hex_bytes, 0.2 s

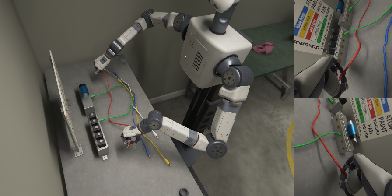R -239 947 1011, -34 90 27, -58 3 -81, 3, tips 18 34 106, 18 58 107, 6 45 62, -10 43 56, -22 42 51. L -7 945 483, -9 93 -37, 96 -2 -29, 3, tips 18 -33 106, 18 -58 107, 7 -45 62, -10 -43 56, -22 -42 51. Base. Camera 1026, 7 76 64, 100 -9 0

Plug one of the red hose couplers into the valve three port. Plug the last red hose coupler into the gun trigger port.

86C85D794756859675FFF8008008008008008008008008008008008008008008008B278C78987787D971FFF80080D80C7F67F3806800800800800800800800800800800800800
